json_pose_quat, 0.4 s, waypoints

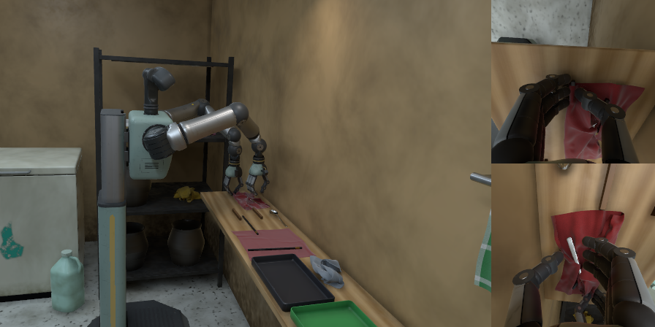R 589 16 76, 5 0 -100, -98 -19 -5, 29, tips 0 -24 145, 23 23 147, 0 23 146, -23 23 147. L 510 198 18, 1 0 -100, 100 -2 1, 5, tips 0 11 143, 23 -12 146, 0 -12 146, -23 -12 146. Base. Camera -91 -1903 691, 29 93 -23, 96 -29 6
{"right": {"position": [0.589, 0.016, 0.076], "rotation": [0.015, -0.772, 0.635, -0.019], "gripper": 0.029, "thumb": [0.000, -0.024, 0.145], "index": [0.023, 0.023, 0.147], "middle": [0.000, 0.023, 0.146], "ring": [-0.023, 0.023, 0.147]}, "left": {"position": [0.510, 0.198, 0.018], "rotation": [0.004, 0.714, 0.700, 0.002], "gripper": 0.005, "thumb": [0.000, 0.011, 0.143], "index": [0.023, -0.012, 0.146], "middle": [0.000, -0.012, 0.146], "ring": [-0.023, -0.012, 0.146]}, "base": [0.000, 0.000, 0.000]}

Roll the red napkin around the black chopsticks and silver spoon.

{"right": {"position": [0.589, 0.016, 0.077], "rotation": [0.020, -0.768, 0.640, -0.023], "index": [0.023, 0.022, 0.146], "ring": [-0.023, 0.022, 0.147]}, "left": {"position": [0.513, 0.198, 0.017], "gripper": 0.000, "thumb": [0.000, 0.002, 0.140], "index": [0.023, -0.006, 0.145], "middle": [0.000, -0.005, 0.144], "ring": [-0.023, -0.006, 0.144]}}
